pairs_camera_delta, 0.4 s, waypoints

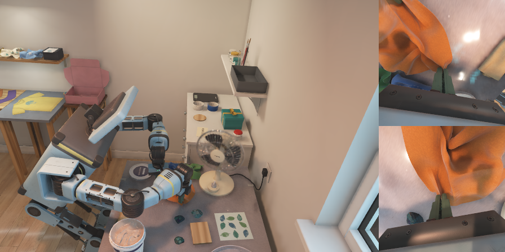R -45 405 1467, -9 84 53, 54 -41 74, 2. L -178 323 1544, -6 87 48, -98 4 -19, 2. Base. Camera 1129, 6 -85 -52

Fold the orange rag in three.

R: position x=-3 y=-26 z=-34 rotation rx=+2.7 ry=+5.8 rz=+8.6 grip=+1 | L: position x=+7 y=-26 z=-14 rotation rx=-4.8 ry=-1.2 rz=-2.3 grip=+1 | base forward=+0 left=+0 turn_left=+0.0
